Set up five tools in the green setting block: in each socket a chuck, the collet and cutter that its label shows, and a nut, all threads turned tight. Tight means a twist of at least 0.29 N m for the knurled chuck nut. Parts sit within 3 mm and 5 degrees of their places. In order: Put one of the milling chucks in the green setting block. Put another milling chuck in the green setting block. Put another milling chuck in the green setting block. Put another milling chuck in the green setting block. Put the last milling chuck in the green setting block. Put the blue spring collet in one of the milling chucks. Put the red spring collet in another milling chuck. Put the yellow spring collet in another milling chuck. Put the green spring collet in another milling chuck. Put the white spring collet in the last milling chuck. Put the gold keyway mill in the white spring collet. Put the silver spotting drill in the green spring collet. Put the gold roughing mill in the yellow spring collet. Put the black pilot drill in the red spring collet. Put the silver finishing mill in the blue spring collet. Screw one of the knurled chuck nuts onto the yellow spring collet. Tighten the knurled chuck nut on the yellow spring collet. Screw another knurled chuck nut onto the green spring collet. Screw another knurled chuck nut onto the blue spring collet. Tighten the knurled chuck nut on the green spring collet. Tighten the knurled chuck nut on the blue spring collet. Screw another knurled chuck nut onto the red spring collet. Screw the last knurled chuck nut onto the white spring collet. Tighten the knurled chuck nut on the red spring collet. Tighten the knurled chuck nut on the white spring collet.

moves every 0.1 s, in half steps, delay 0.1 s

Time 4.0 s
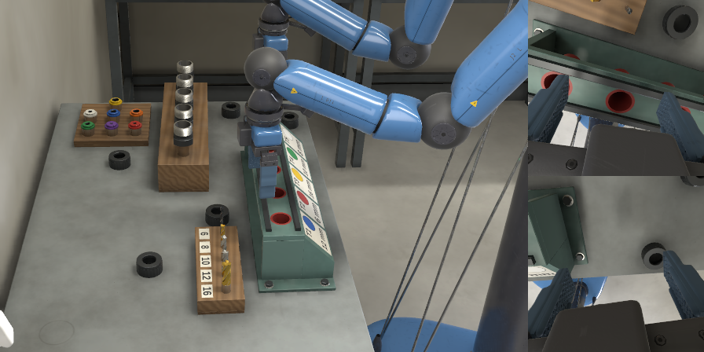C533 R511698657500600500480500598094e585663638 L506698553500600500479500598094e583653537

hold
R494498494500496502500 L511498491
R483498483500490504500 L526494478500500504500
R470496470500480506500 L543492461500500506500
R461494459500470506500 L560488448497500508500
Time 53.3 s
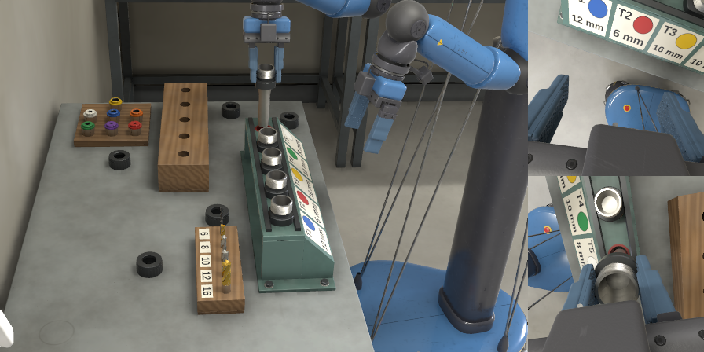C533 R507677618502597474400500491042e568649676 L552677561474596489476505597094e634655597

R502494502
R502492502
hold
R502494500
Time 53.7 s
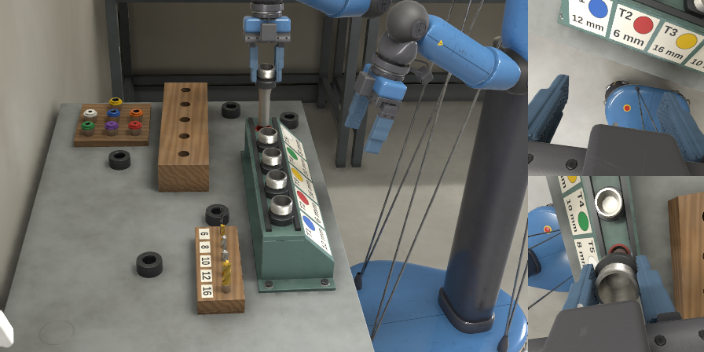C533 R507677618502597474400500491042e568649676 L552677560474596489476505597094e634655597

hold
hold
R502514502
R504536504
R504552504
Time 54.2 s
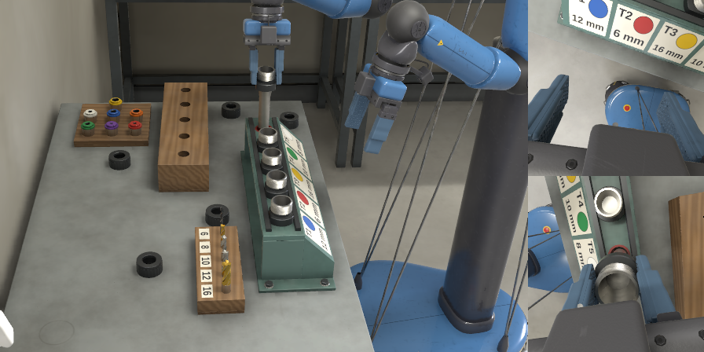C533 R508680618502597474400500491042e568649676 L552677560474596489476505597094e634655597

R500560502
R500568500
R500568500
R502552500
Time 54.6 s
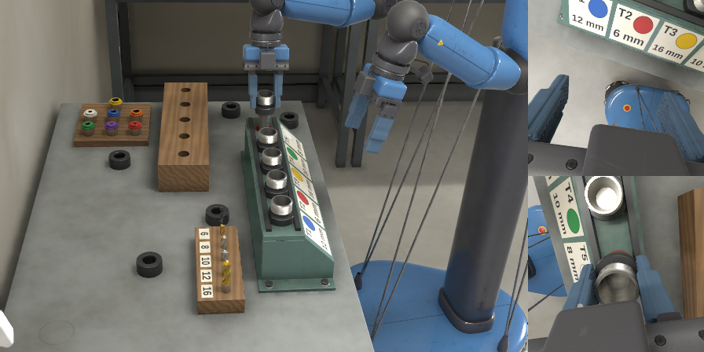C533 R508695618502596474400500491042e571651678 L552677561474596489476505597094e634655597

R502534502
R502524502
R502520500502500500513
R502510500
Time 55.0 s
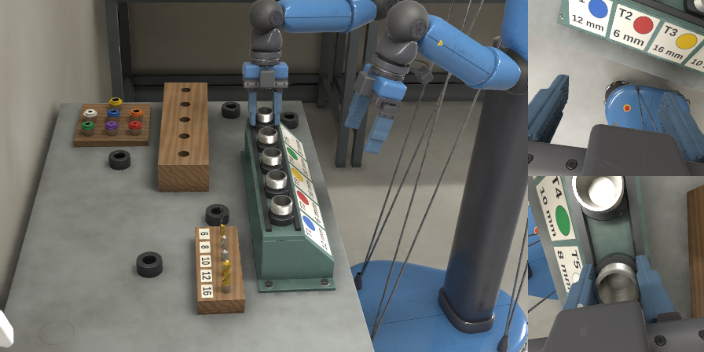C533 R508704619502597474400500491042e572651679 L552677560474596489476505597094e634655597

R500500500500500500500
hold
hold
hold
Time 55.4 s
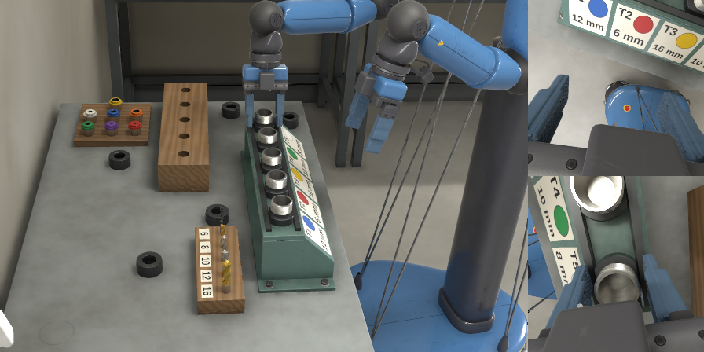C533 R508704618502597474400500491055e572651679 L552677560474596489476505597094e634655597

hold
hold
R502500502
hold
R500500500
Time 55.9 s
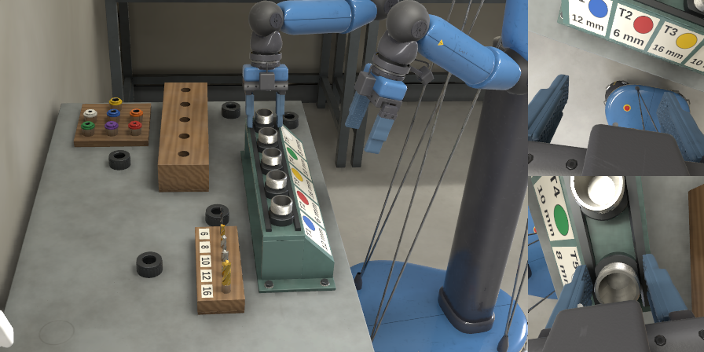C533 R508705619502597474400500491055e572651679 L552677561474596489476505597094e634655597

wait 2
R500478500 L489500485500500498500
R500452500 L478500466
R500430500 L468500450500500496500
R500422498 L459500435501500492500
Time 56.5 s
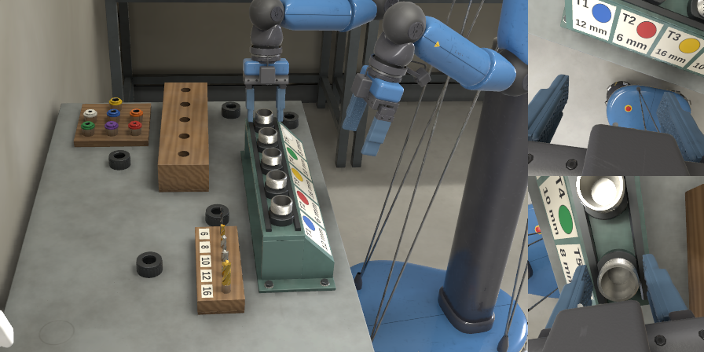C533 R508699619502597474400500491055e572651679 L550677557475596489476505597094e629656595

R500434498 L453500428501500490500
R500456500 L453500426501500490500
R498478500 L455500431501498492500
L460500439500498494500
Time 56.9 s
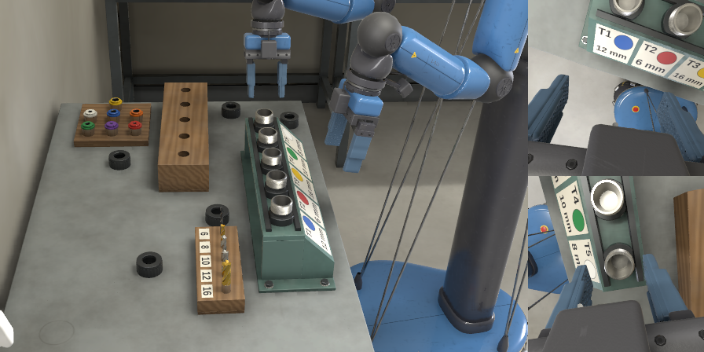C533 R508685619502597474400500491055e570650678 L540678542481598490476506597094e612655585

L471498456500500496500
L482498471
L491498487
L498498498
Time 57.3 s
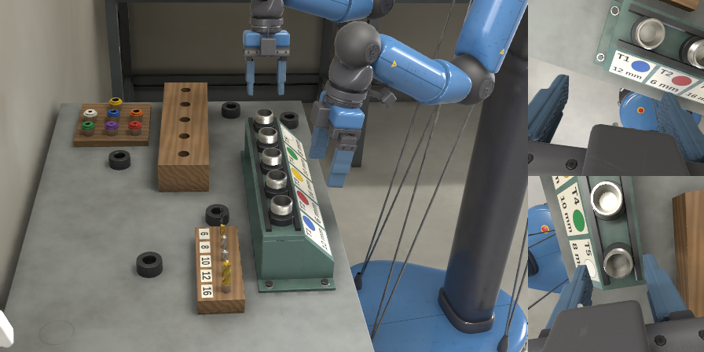C533 R508685619502597475400500491055e570650677 L533678531485598490476506597094e602653578

hold
hold
L500500500
hold
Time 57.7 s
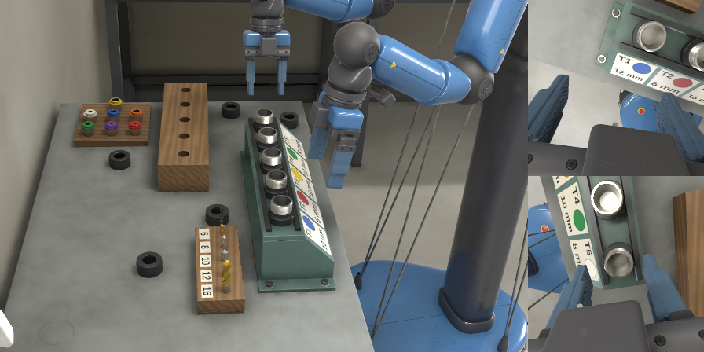C533 R508685619502597474400500491055e570650677 L533678531485598490476506597094e602653578

B501500501
B505500504
B510501508
B516502513
R496502498 L496502498500500498500 B521503517
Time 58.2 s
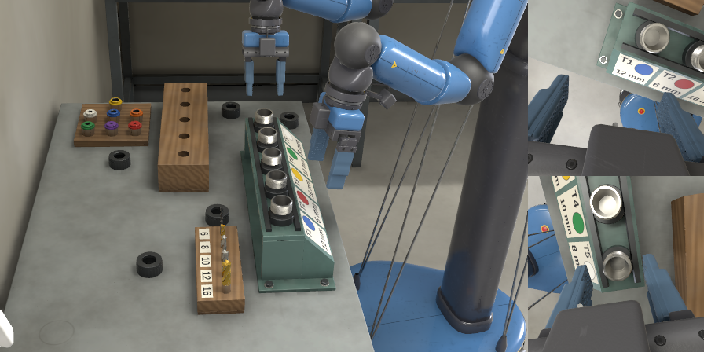C533 R507684617502597474401500490055e567650676 L533677529484598490475506597094e601653577

B525504520
B528504523
B530505525
L500500500 B532505527
